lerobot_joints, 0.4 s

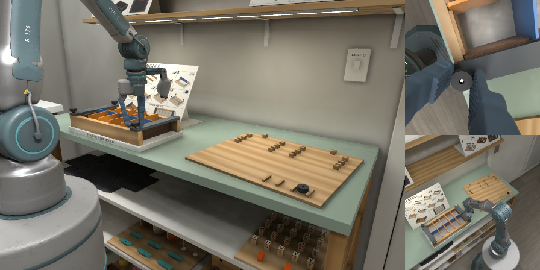R joints 9 6 126 0 48 128, 414 -61 99, 0 0 -100, 67 -74 0, 27. Torso joints 104. Base. Camera -398 -600 359, 89 34 -30, 35 -94 1
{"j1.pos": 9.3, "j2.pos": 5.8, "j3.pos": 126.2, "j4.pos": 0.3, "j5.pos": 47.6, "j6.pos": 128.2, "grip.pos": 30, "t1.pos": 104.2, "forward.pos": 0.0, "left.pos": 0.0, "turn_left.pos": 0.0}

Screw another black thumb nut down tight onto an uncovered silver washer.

{"j1.pos": 9.8, "j2.pos": 5.1, "j3.pos": 127.2, "j4.pos": -0.2, "j5.pos": 47.8, "j6.pos": 164.1, "grip.pos": 0, "t1.pos": 104.1, "forward.pos": -0.1, "left.pos": 0.1, "turn_left.pos": 0.0}
